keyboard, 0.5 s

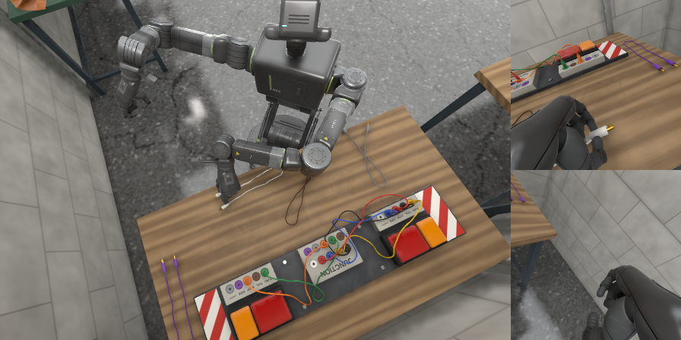R -456 739 477, 0 100 0, -70 0 -71, 15, tips 17 26 107, 17 68 108, 6 43 74, -10 40 66, -22 39 59. L -167 890 190, -32 94 -14, -40 0 92, 1, tips 19 -34 106, 18 -57 107, 7 -45 61, -10 -42 55, -22 -42 50. Base. Camera 1781, -3 95 31, 100 4 0

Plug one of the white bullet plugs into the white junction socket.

L> d66 r66 s48 i6 e9 l17 x1 thumb 0 0 1 index 0 1 0 middle 0 -1 1 little 0 0 1
